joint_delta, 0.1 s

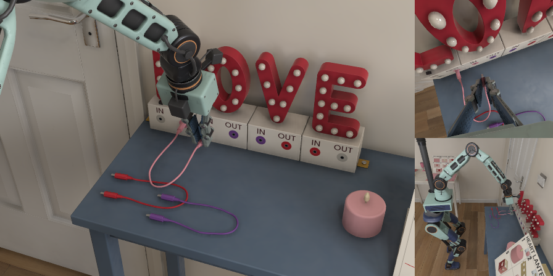R joints 0 43 -22 95 34 30 -30, 625 -161 68, 31 -5 -95, -21 -98 -1, 11. Torso joints 335. Camera -287 -421 817, 75 20 -62, 24 -97 -3

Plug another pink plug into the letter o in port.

R512524519474498500467489
